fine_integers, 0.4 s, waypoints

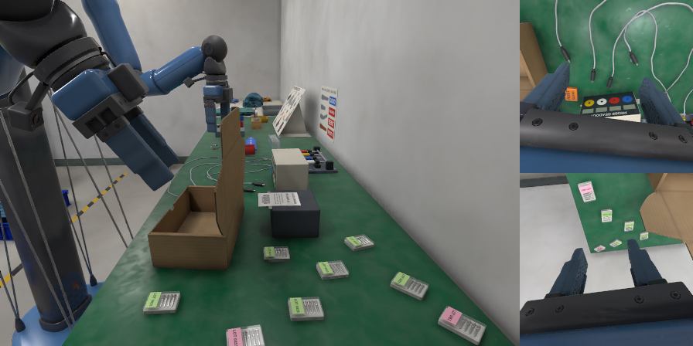R 665 -358 267, 48 25 -84, -45 90 1, 56. L 491 200 210, 0 0 -100, 0 100 0, 94. Base. Camera 880 -652 381, -27 90 -34, 96 28 -1
66485,-35783,26745,-5853,25166,1912,5600,49125,19977,21048,-1,31410,2,9400,0,0,0

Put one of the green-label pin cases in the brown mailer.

70790,-36592,27452,-6628,24308,2143,5600,49096,19974,21057,-1,31410,0,9400,-13,4,0
